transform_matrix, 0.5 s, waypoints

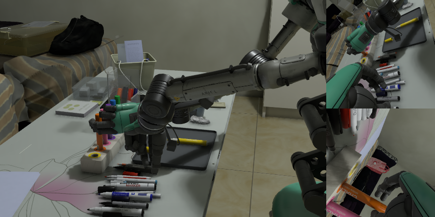R 736 68 576, 90 -42 -14, 43 90 0, 25, tips 15 27 124, 24 67 125, 7 67 125, -10 42 60, -22 41 54. L 555 292 575, 0 -1 -100, -45 90 -1, 25, tips 15 -27 125, 24 -66 125, 7 -66 125, -10 -40 66, -21 -39 59. Base. Camera 415 1120 1016, 13 -93 -35, -99 -14 0
right matrix: -0.128 0.426 0.896 0.736 0.059 0.905 -0.422 0.068 -0.990 -0.001 -0.141 0.576; gripper: 0.025; thumb: 0.015 0.027 0.124; index: 0.024 0.067 0.125; middle: 0.007 0.067 0.125; ring: -0.010 0.042 0.060; little: -0.022 0.041 0.054
left matrix: -0.895 -0.446 0.003 0.555 -0.446 0.895 -0.007 0.292 0.000 -0.007 -1.000 0.575; gripper: 0.025; thumb: 0.015 -0.027 0.125; index: 0.024 -0.066 0.125; middle: 0.007 -0.066 0.125; ring: -0.010 -0.040 0.066; little: -0.021 -0.039 0.059
base: 0.000 0.000 0.000

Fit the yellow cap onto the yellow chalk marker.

right matrix: -0.247 0.407 0.879 0.697 0.090 0.913 -0.398 0.075 -0.965 -0.019 -0.262 0.571; thumb: 0.015 0.026 0.124; middle: 0.007 0.066 0.125; ring: -0.010 0.040 0.065; little: -0.021 0.039 0.059
left matrix: -0.895 -0.446 0.003 0.555 -0.446 0.895 -0.007 0.290 0.000 -0.007 -1.000 0.574; index: 0.024 -0.067 0.126; middle: 0.006 -0.067 0.126; little: -0.021 -0.039 0.060
